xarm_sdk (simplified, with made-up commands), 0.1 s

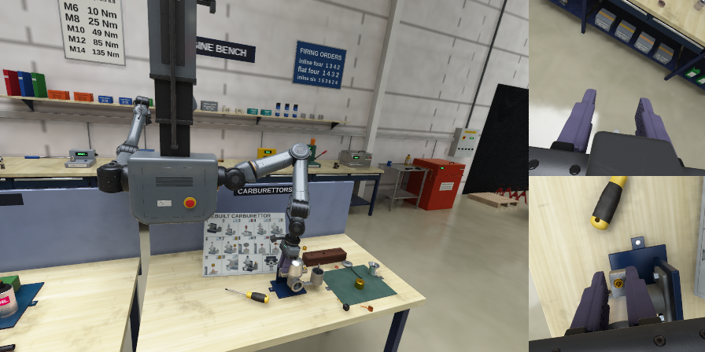R -158 -461 151, -1 20 -98, 100 7 0, 22. L 778 269 666, 73 19 -66, 36 -92 14, 47. Base. Camera -1030 -73 841, 92 -28 -27, -26 -96 9
right.set_servo_cartesian([-157.9, -461.4, 151.1, 180.0, -11.3, 94.2])
right.set_gripper_position(201)
left.set_servo_cartesian([777.6, 269.2, 665.6, 168.2, -47.8, 30.2])
left.set_gripper_position(425)
base.move(0.0, 0.0, 0.0)

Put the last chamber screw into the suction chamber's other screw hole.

right.set_servo_cartesian([-158.2, -457.3, 174.1, 180.0, -11.3, 94.2])
left.set_servo_cartesian([777.6, 269.1, 665.7, 168.2, -47.8, 30.2])
base.move(-0.1, 0.0, 0.0)
